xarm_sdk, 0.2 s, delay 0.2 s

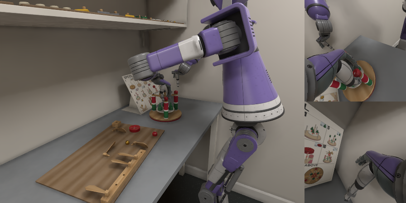R 490 -400 173, 27 -32 -91, 59 -69 42, 96, tips 15 -12 123, 21 106 124, 4 106 125, -13 107 122. L 377 -15 156, -1 -1 -100, 19 98 -2, 30, tips 15 -25 124, 24 -69 125, 6 -69 125, -10 -42 62. Base. Camera -135 899 501, 53 -78 -33, -84 -54 -4
right.set_servo_cartesian([490.1, -399.5, 172.7, 155.1, 0.2, 40.3])
right.set_gripper_position(850)
right.move_thumb(14.9, -12.1, 123.0)
right.move_index(21.1, 105.7, 124.2)
right.move_middle(4.0, 106.3, 125.3)
right.move_ring(-12.5, 106.7, 121.6)
left.set_servo_cartesian([377.2, -14.6, 156.4, -179.0, -0.7, 168.9])
left.set_gripper_position(262)
left.move_thumb(15.3, -24.7, 124.3)
left.move_index(24.2, -69.2, 125.4)
left.move_middle(6.3, -69.3, 124.9)
left.move_ring(-9.8, -41.6, 61.9)
base.move(0.0, 0.0, 0.0)

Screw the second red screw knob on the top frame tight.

right.set_servo_cartesian([489.9, -399.8, 171.9, 155.2, 0.3, 40.2])
right.move_thumb(14.9, -12.0, 123.1)
right.move_index(21.1, 105.6, 124.2)
right.move_ring(-12.6, 106.7, 121.6)
left.set_servo_cartesian([375.8, -14.6, 156.2, -179.4, -1.1, 207.2])
left.set_gripper_position(261)
left.move_thumb(15.5, -24.7, 124.6)
left.move_index(24.2, -69.3, 125.4)
left.move_middle(6.3, -69.6, 124.9)
left.move_ring(-9.8, -40.0, 65.8)
base.move(-0.1, 0.2, 0.0)
